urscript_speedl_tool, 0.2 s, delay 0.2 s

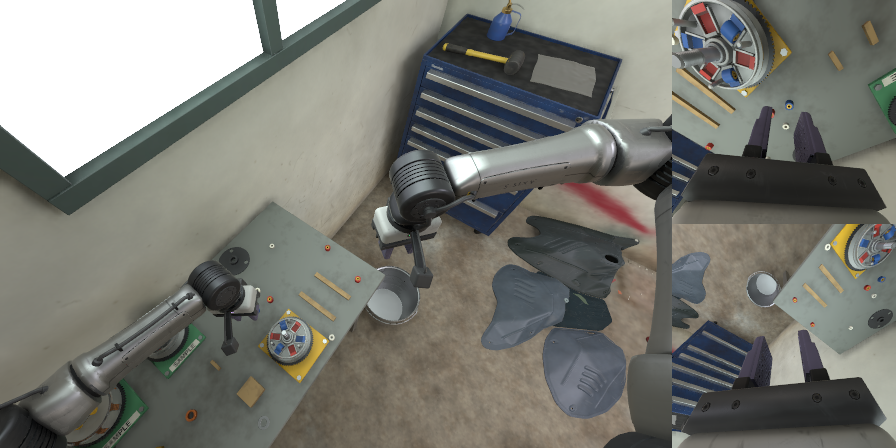R 113 477 244, -1 100 0, -97 -1 -25, 35. L -218 707 180, 10 99 -4, -99 10 -1, 30. Base. Head -24 59. Camera 825, 0 85 52, 100 0 0

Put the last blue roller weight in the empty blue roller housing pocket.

speedl(in_tool([0.000, 0.000, 0.000, 0.00, 0.00, 0.00]), a=5) # right
rq_move(160) # right
speedl(in_tool([-0.006, 0.020, 0.135, -0.15, -0.26, 0.20]), a=5) # left
rq_move(173) # left
set_base([0.000, 0.000, 0.00])
set_head([0.00, 0.00])
